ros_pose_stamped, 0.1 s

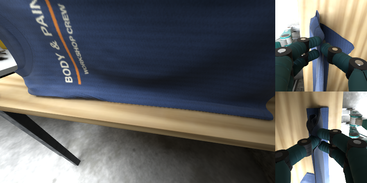R 377 -276 263, -1 0 -100, -100 7 1, 0, tips 0 -11 145, 12 2 145, -12 2 147. L 429 358 265, -1 -1 -100, 100 -7 -1, 0, tips 0 8 146, 12 -8 147, -12 -9 147. Base. Head 5 38. Camera 189 7 185, 79 7 -61, 9 -100 0
right_pose: {position: {x: 0.3775, y: -0.2764, z: 0.2627}, orientation: {x: 0.683, y: -0.730, z: -0.003, w: 0.005}}
right_gripper: {position: 0.0000}
right_thumb: {thumb_x: 0.0000, thumb_y: -0.0109, thumb_z: 0.1449}
right_index: {index_x: 0.0115, index_y: 0.0019, index_z: 0.1453}
right_middle: {middle_x: -0.0115, middle_y: 0.0019, middle_z: 0.1465}
left_pose: {position: {x: 0.4290, y: 0.3580, z: 0.2651}, orientation: {x: -0.733, y: -0.680, z: 0.008, w: 0.001}}
left_gripper: {position: 0.0000}
left_thumb: {thumb_x: 0.0000, thumb_y: 0.0075, thumb_z: 0.1465}
left_index: {index_x: 0.0115, index_y: -0.0077, index_z: 0.1470}
left_middle: {middle_x: -0.0115, middle_y: -0.0093, middle_z: 0.1467}
base: {forward: 0.0000, left: 0.0000, turn_left: 0.000}
head: {pan: 0.085, tilt: 0.662}

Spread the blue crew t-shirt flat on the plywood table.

right_pose: {position: {x: 0.3821, y: -0.2769, z: 0.2581}, orientation: {x: 0.683, y: -0.730, z: -0.005, w: 0.007}}
right_thumb: {thumb_x: 0.0000, thumb_y: 0.0123, thumb_z: 0.1321}
right_index: {index_x: 0.0115, index_y: -0.0135, index_z: 0.1366}
right_middle: {middle_x: -0.0115, middle_y: -0.0172, middle_z: 0.1361}
left_pose: {position: {x: 0.4335, y: 0.3579, z: 0.2605}, orientation: {x: -0.733, y: -0.680, z: 0.010, w: 0.003}}
left_thumb: {thumb_x: 0.0000, thumb_y: -0.0194, thumb_z: 0.1300}
left_index: {index_x: 0.0115, index_y: 0.0130, index_z: 0.1363}
left_middle: {middle_x: -0.0115, middle_y: 0.0102, middle_z: 0.1371}
head: {pan: 0.082, tilt: 0.662}
